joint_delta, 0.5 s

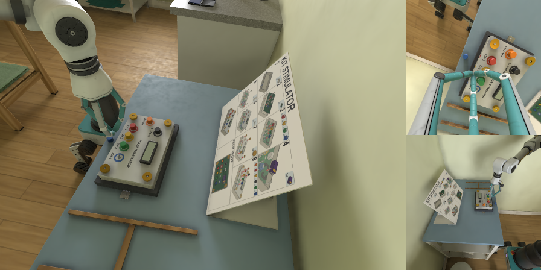R joints 85 92 -108 135 73 -74 53, 348 -417 91, 0 0 -100, 99 -12 0, 2, tips 0 -8 198, 6 4 199, -7 4 199. Torso joints 415. Base. Camera 627 -747 557, -4 62 -78, 98 16 8

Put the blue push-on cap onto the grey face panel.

R423497448534383569508527t500486500i512507501m489506501 B500500500
